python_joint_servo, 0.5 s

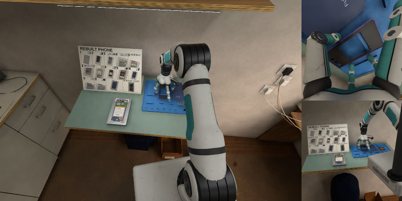R joints 4 54 78 0 48 -79, 696 -41 27, 0 0 -100, 26 97 0, 94, tips 0 -55 146, 113 -37 129, 32 45 146, -32 44 146, -113 -36 129. Torso joints 818. Base. Camera 17 174 817, 60 -10 -80, -17 -99 0
arm.servo_j([0.064, 0.941, 1.363, -0.004, 0.836, -1.372])
arm.gripper.move(0.094)
arm.move_thumb(0.000, -0.055, 0.146)
arm.move_index(0.113, -0.037, 0.129)
arm.move_middle(0.032, 0.045, 0.146)
arm.move_ring(-0.032, 0.044, 0.146)
arm.move_little(-0.113, -0.036, 0.129)
torso.move(0.818)
base.move(0.000, 0.000, 0.000)

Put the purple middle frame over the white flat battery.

arm.servo_j([0.065, 0.947, 1.363, -0.004, 0.828, -1.372])
arm.gripper.move(0.087)
arm.move_thumb(0.000, -0.051, 0.146)
arm.move_middle(0.030, 0.041, 0.146)
arm.move_ring(-0.030, 0.041, 0.146)
arm.move_little(-0.112, -0.037, 0.130)
